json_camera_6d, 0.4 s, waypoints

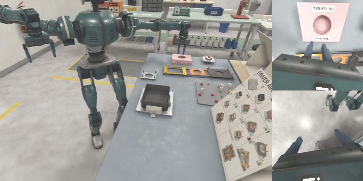R -501 -178 923, -1 83 56, 79 -34 51, 110. L 356 -300 1367, 0 84 54, 92 22 -34, 29. Base. Camera 604, 1 -83 -56
{"right": {"position": [-0.501, -0.178, 0.923], "rotation": [-0.615, -0.445, 0.651, 0.788, -0.339, 0.514], "gripper": 0.110}, "left": {"position": [0.356, -0.300, 1.367], "rotation": [0.402, -0.498, 0.769, 0.916, 0.220, -0.336], "gripper": 0.029}, "base": [0.000, 0.000, 0.000]}

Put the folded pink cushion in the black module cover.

{"right": {"position": [-0.502, -0.178, 0.923], "rotation": [-0.615, -0.446, 0.650, 0.788, -0.338, 0.514], "gripper": 0.110}, "left": {"position": [0.387, -0.315, 1.413], "rotation": [0.188, -0.539, 0.821, 0.982, 0.104, -0.157], "gripper": 0.029}, "base": [0.000, 0.000, 0.000]}
